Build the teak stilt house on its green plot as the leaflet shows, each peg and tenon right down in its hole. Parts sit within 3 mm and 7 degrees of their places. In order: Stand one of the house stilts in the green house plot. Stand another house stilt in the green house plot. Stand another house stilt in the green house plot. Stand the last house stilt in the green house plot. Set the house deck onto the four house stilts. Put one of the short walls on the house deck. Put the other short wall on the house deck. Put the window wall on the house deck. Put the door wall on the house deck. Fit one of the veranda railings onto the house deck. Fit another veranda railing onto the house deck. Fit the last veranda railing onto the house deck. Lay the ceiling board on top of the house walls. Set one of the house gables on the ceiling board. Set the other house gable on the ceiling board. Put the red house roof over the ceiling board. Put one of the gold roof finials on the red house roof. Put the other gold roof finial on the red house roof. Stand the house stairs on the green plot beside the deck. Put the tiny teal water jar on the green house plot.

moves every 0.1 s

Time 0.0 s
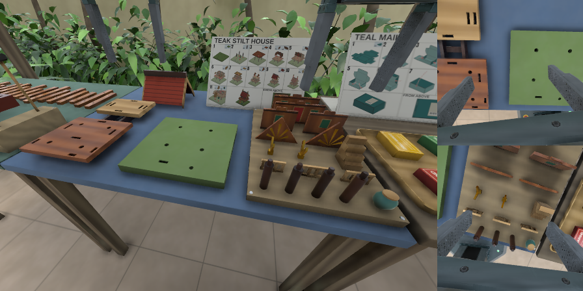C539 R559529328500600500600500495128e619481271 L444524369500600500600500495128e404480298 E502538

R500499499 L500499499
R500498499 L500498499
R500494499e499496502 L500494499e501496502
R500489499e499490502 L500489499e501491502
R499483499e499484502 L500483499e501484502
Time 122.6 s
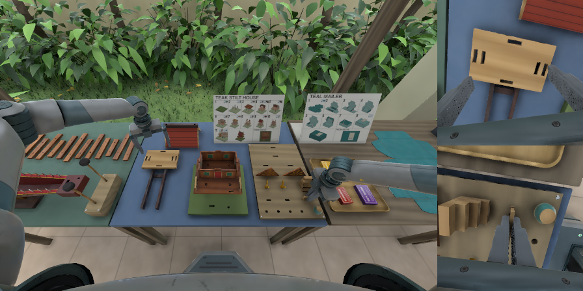C551 R606688320500600500500500400005e656573271 L416667380500600500594500534128e372565315 E500550

R479461499
R464460499
R451461500
R442465500e484498535
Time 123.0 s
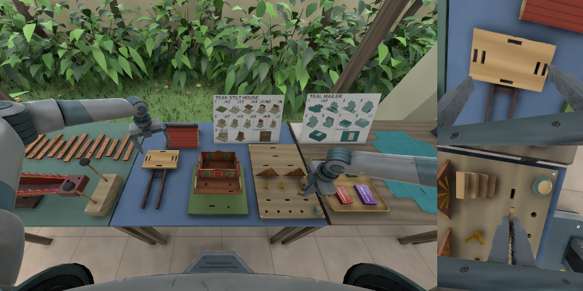C551 R596677320500600500500500400005e655570273 L416667380500600500594501534128e372565316 E500550

R438467501
R437470500
R436472499
R436473499e466503550
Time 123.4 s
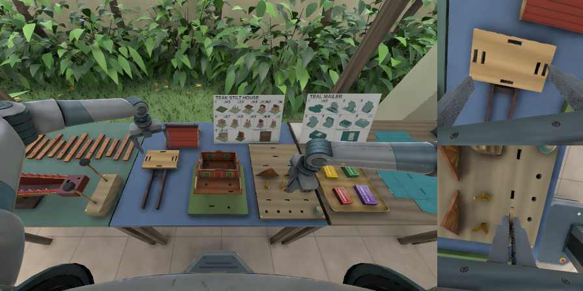C551 R573666321500600500500500400005e648571287 L416667380500600500594500534128e372566315 E500550

R435473500e461500553
R435472500
R435472500
R436472500
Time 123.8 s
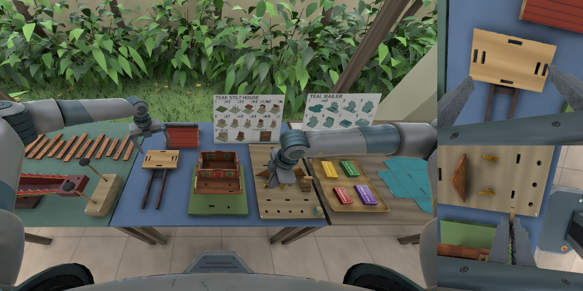C551 R551656321500600500500500400005e634571305 L416667380500600500594500534128e372565315 E500550

R436474499
R435477499
R435483499e438499542
R438495500500501501500e440504535
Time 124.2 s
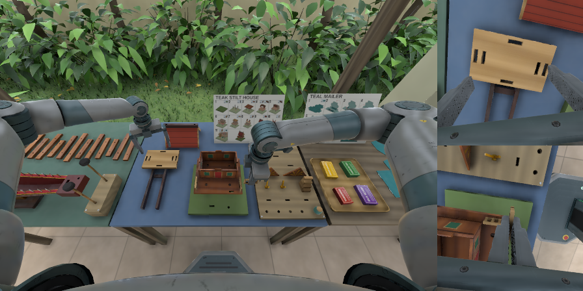C551 R529649322500600500500500400005e615571321 L416667380500600500594500534128e372565315 E500550

R445509500
R457527499
R470540499
R483541498
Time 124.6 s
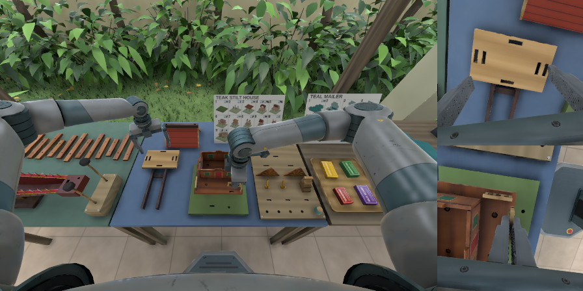C551 R515658322500600499499499400005e599577328 L417667379500600500594500534128e372565315 E500550

R492534499
R498520499
hold
R501502499
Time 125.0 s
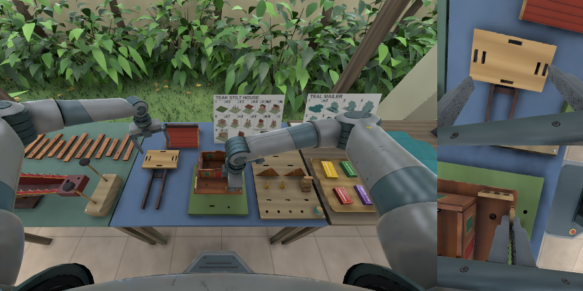C551 R513665322500600500499500400005e597583327 L417667379500600500594500534128e372565315 E500550

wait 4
R502499499
hold
hold
hold
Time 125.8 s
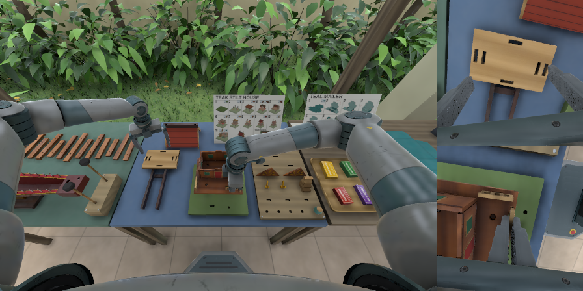C551 R513665322500600500499500400005e597583327 L417667379500600500594500534128e372565315 E500550

hold
R501502499
R501506499501500499500
R501509499
R501511499
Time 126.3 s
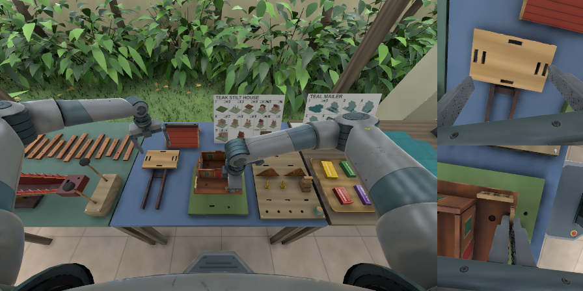C551 R514667322500600500499500400005e596584327 L417667380500600500594500534128e372565315 E500550

R501511499500500500500
R501510499
R501507499
hold
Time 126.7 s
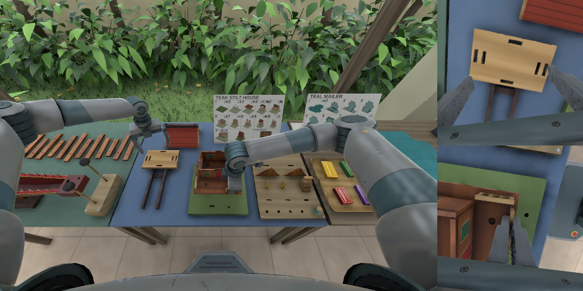C551 R514671322500600500499500400005e596586326 L417667380500600500594500534128e372565315 E500550

hold
hold
hold
R501502499500500500521 L501501499500505500500
R501500499 L501504499500511500500
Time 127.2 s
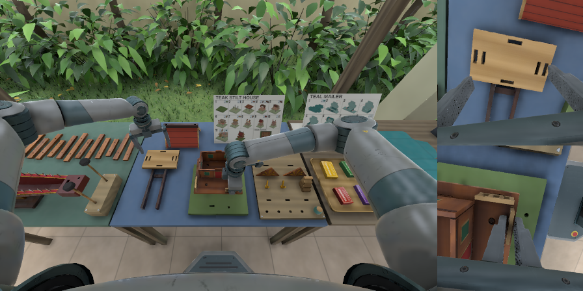C551 R514671322500600500499500400014e596586326 L417667380500600500594500533128e372565315 E500550

R501488499 L501507499500518500500
R502473499e502481505 L501508499500522500500
R508465500 L500508499501524500500
R518466502 L500507498501524500500
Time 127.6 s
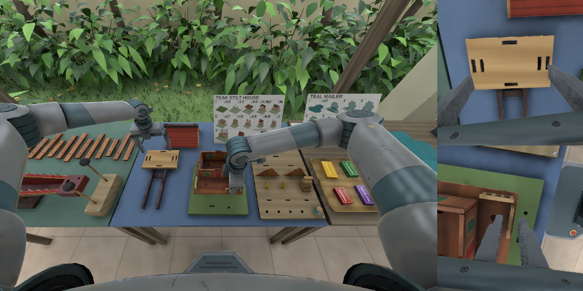C551 R515663322500600501499501400026e597582327 L417671380500600500600500506128e373567315 E500550

R535476506 L500507498500525500500
R551487511 L501507499500525500500e505504503
R561497518 L502507499500525500500e505503503
R564503524500500500503 L502507499500525500500e506504504
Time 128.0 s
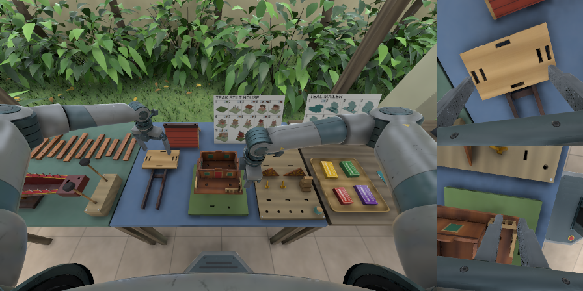C551 R531659327500600500499500400026e612576322 L417674379500600500597500477128e373568316 E500550

R561507530 L501507499500524500500e505505503
R558509535500500500503 L500508499500524500500
R554511540 L500508499500525500500
R551512543 L500507499500525500500
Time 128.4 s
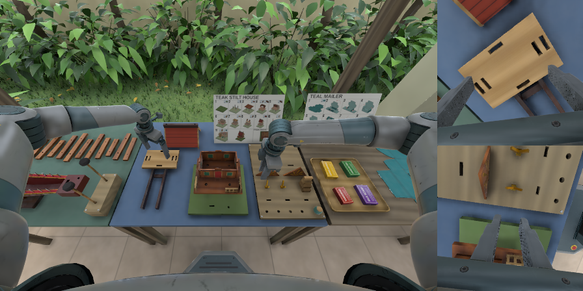C551 R550662339500600500499500400032e627572312 L416676380500600500586500450128e374570316 E500550

R547516543e514497488 L500507499501525500500
R542519541 L500507499501525500500
R532521531 L500507499501525500500
R521520521 L500507499500525500500
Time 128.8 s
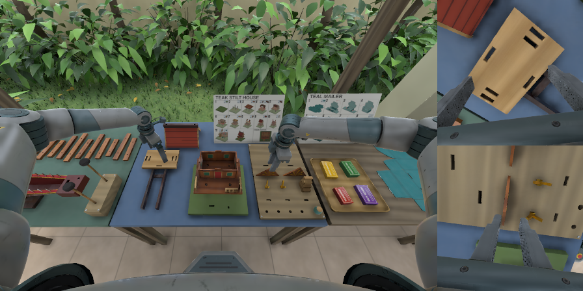C551 R564669352499600500499500400032e631572308 L416679379500600500568500426128e374572316 E500550

R511514510 L500507499500524500500
R504507504501499499500 L500507499500524500500e507504505
L500507499500524500500
L500507499500525500500
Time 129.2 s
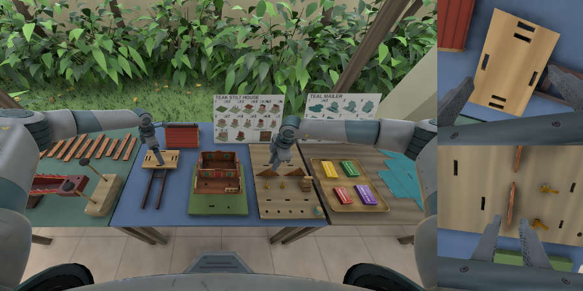C551 R566672354500600500500500400032e631574308 L416682380500600500544500410128e375572317 E500550

R500499499500500500500 L500507499500525500500
L500508499501525500500
L500508499501524500500
L500509499501523500500
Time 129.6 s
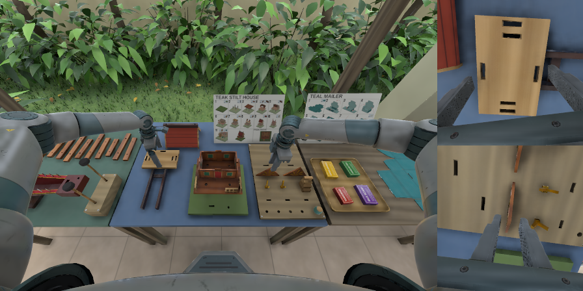C551 R566672354500600500500500400032e631574308 L416685380500600500516500401128e376574317 E500550

L500507499500519500500
L500506499500514500500
L500503499500508500500
hold
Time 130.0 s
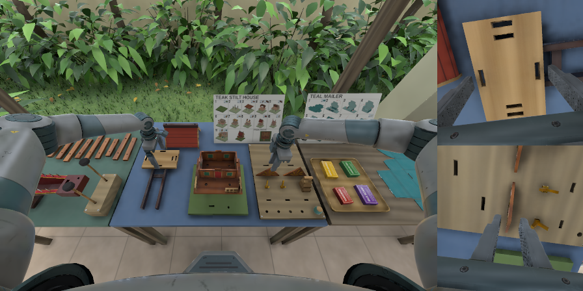C551 R566672354500600500500500400032e631574308 L416687379500600500500500400128e377576317 E500550

L500499499
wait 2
L501498499
L502499499
L502505499e508502505
L502512499
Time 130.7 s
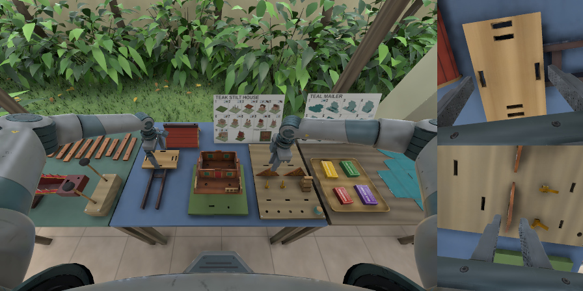C551 R566672354500600500500500400032e631574308 L417687380500600500500500400128e377576317 E500550

L501515499
R500499499 L500514499
L500509499
hold
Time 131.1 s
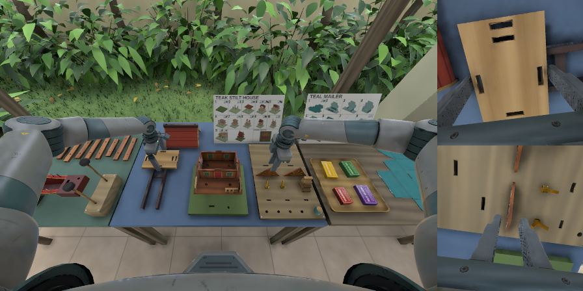C551 R566672354500600500500500400032e631574308 L417693379500600500500500400128e379579318 E500550

hold
L500499499501500501460
L500499499500500501460
L500499499500500500460
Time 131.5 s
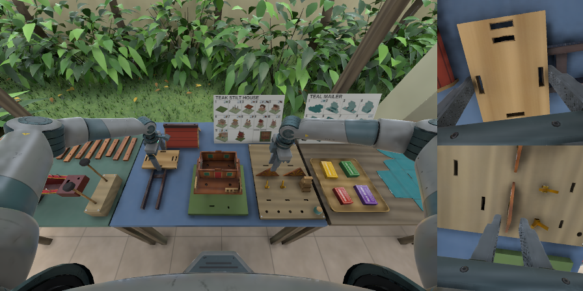C551 R566672354500600500500500400032e631574308 L417693380500600500500500400121e379579318 E500550

L500499499500500500490
L500499499500500500490
L500499499500500500490
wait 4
L500489499
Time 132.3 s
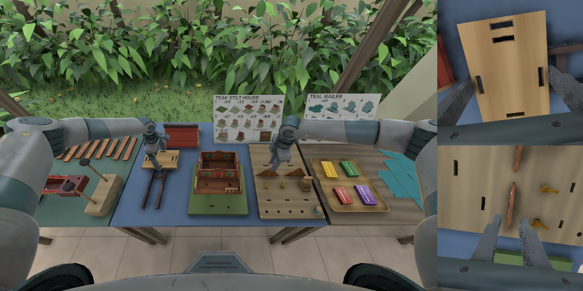C551 R566672354500600500500500400032e631574308 L417693380500600500500500400121e379579318 E500550

L500478499
L501463499
L502452498
L506443496e489468499
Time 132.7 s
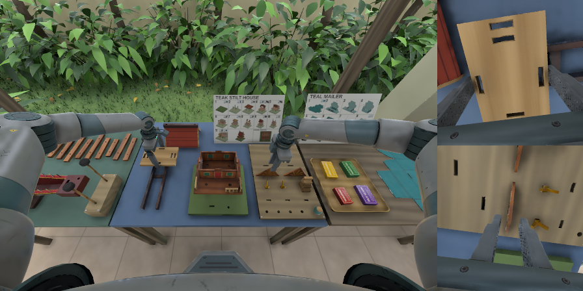C551 R566672354500600500500500400032e631574308 L417684379500600500500500400121e376574317 E500550

L511438495e492465501
L519437492
L527440490
L537446486
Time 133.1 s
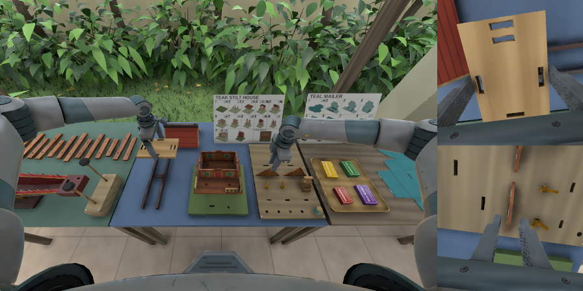C551 R566672354500600500500500400032e631574308 L421665378500600500500500400121e373562316 E500550

L544454483
L552465481e519482515
L558475479e526487519
L561482478500501500500e530489521
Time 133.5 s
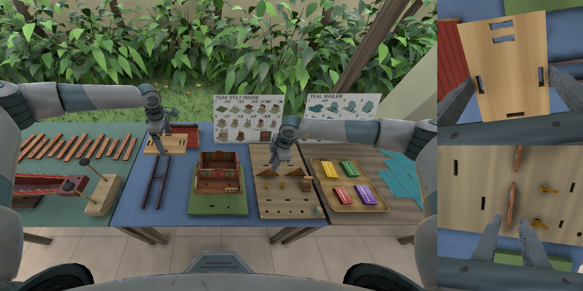C551 R566672354500600500500500400032e631574308 L439650372500600500500500400121e377555320 E500550

L563487477
L563489478
L563490477
L562490477e541499521
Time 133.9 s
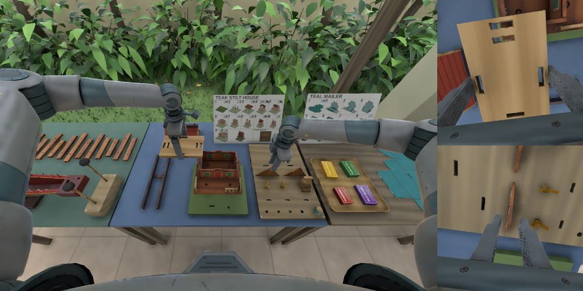C551 R566672354500600500500500400032e631574308 L460646365500600501499501400121e388553327 E500550

L562491477e546498521
L563491477e548497520
L563494477e551501519
L560498478e549504516
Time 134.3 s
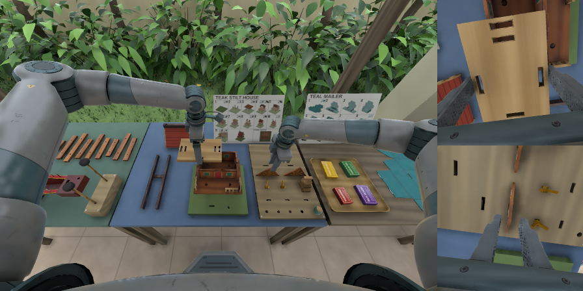C551 R566672354500600500500500400032e631574308 L479644358499600500499500400121e404552333 E500550

L554504480e547506513
L540510484
L526513489
L512511494
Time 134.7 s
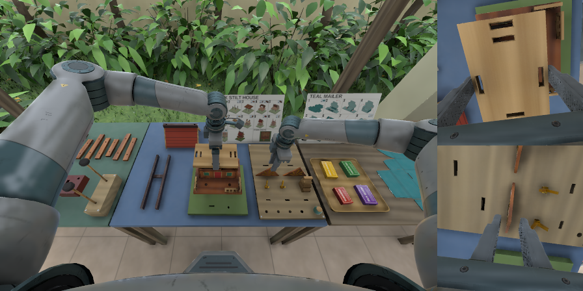C551 R565672354500600500500500400032e630574308 L497647352499600500499500400121e417554337 E500550

hold
hold
hold
hold
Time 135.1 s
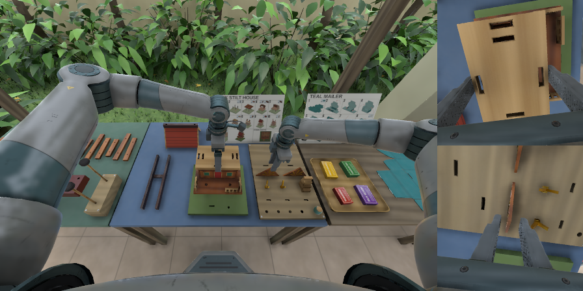C551 R565672354500600500500500400032e630574308 L498649351500600500499500400121e418556337 E500550

hold
hold
hold
L498498499
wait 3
L500502500
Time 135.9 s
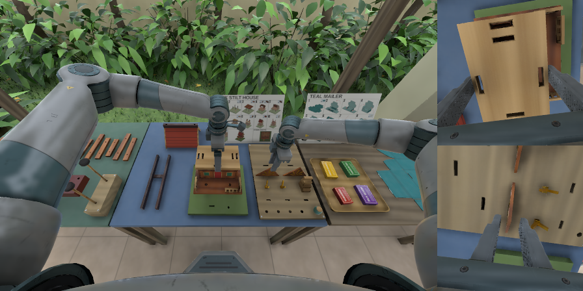C551 R565672354500600500500500400032e630574308 L498648351500600500499500400121e418556337 E500550

L500505501
L500508501
L499509500
L499510499500500500500
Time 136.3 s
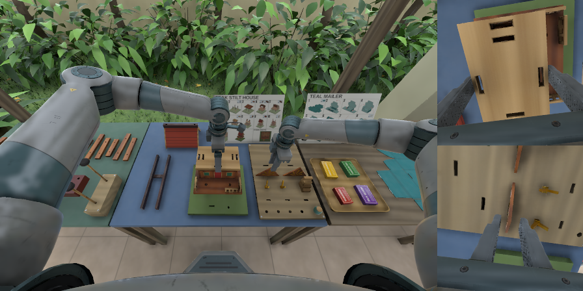C551 R565672354500600500500500400032e630574308 L498651352500600500499500400121e418557337 E500550

L499510499
hold
hold
hold
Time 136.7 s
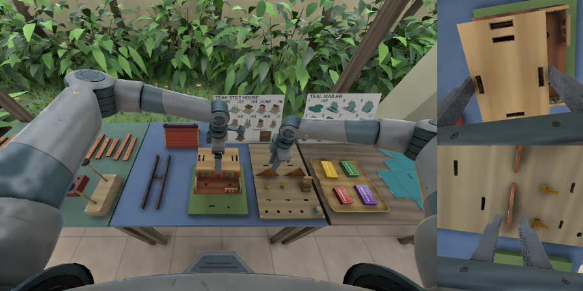C551 R565672354500600500500500400032e630574308 L498654352500600500499500400121e419559337 E500550

R499507499 L499501499500500500510
R499515499 L499499499
R499523499 L499489499
R499525499 L497476498
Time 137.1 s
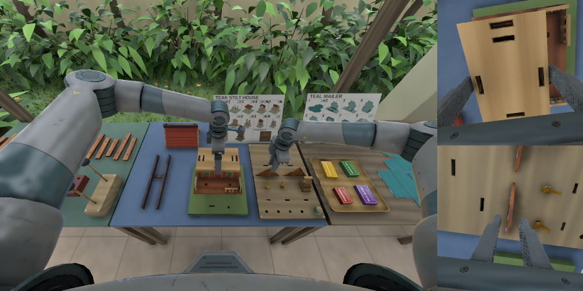C551 R565676354500600500500500400032e629576308 L498653352500600500499500400128e419559337 E500550

R499523499 L487469495
R499519499 L475470491
R498511499e496508501 L458477487e460482490
Re497502502 L446485483e449486485
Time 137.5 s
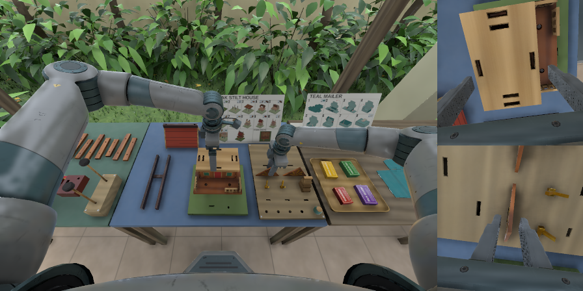C551 R565683354500600500500500400032e627580308 L492644350500600500499500400128e411553336 E500550

L437492482e443490480
R499499499500500500468 L435497480e441496476
L435499480e440499472
L435501480e442499469
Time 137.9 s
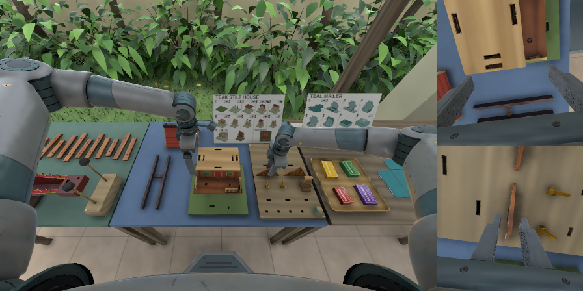C551 R565683354500600500500500400032e628580308 L473642345500600500499500400128e391549328 E500550

L435502480
L435502480
L435503480
L435503480
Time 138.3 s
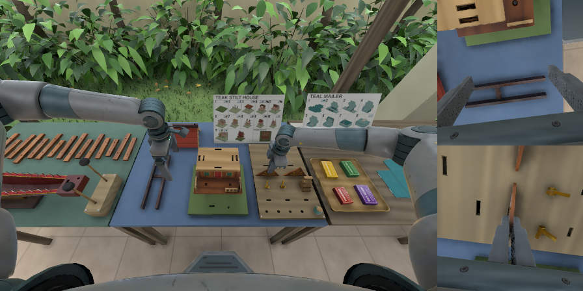C551 R565683354500600500500500400005e628580309 L449643338500600500499500400128e370550315 E500550

L435504480e451501452
L436506480e454500450
L439510481
L446515483
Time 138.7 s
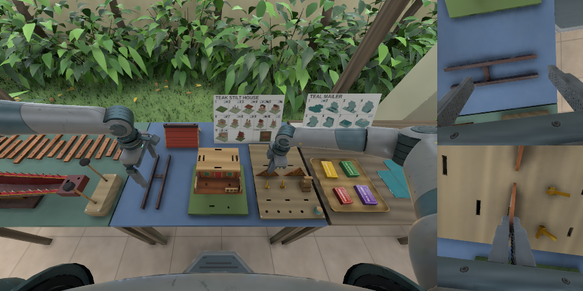C551 R565684354500600500500500400005e628580309 L427645332500600500499500400128e354550298 E500550

L459518487
L473519491
L487513495
hold
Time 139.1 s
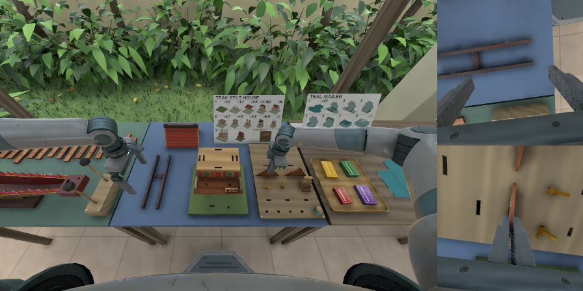C551 R566684354500600500500500400005e628580309 L416651328500600500499500400128e347554288 E500550

L500501499
hold
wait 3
L502499499
hold
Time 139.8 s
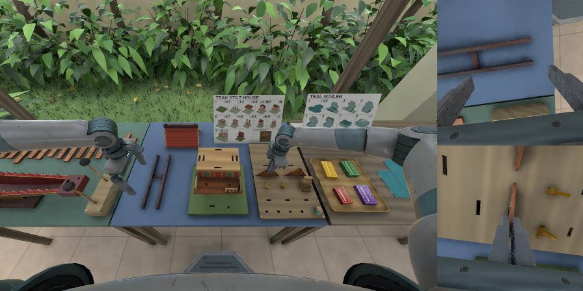C551 R565684354500600500500500400005e628580309 L416652328500600500499500400128e347554288 E500550

hold
hold
hold
R500490499
R500479499
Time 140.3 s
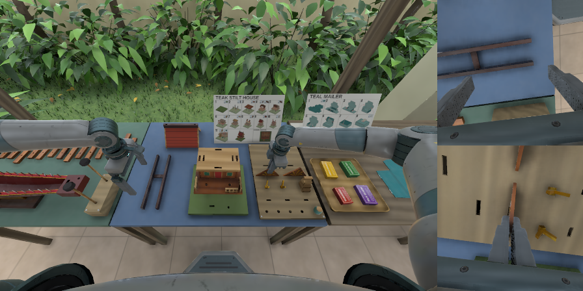C551 R565683354500600500500500400005e628580309 L416652328500600500499500400128e347554288 E500550

R499464499500497500500
R498454499500493500500 L500499499
R496447499500487500500
R492445499500482500500
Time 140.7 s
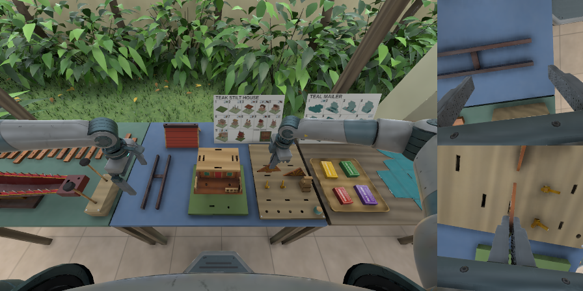C551 R565672354500600500504500400005e631573308 L416652328500600500499500400128e347554288 E500550

R487445499500478500500
R481446498500477500500e495470510
R475448498500476500500
R469452497500477500500
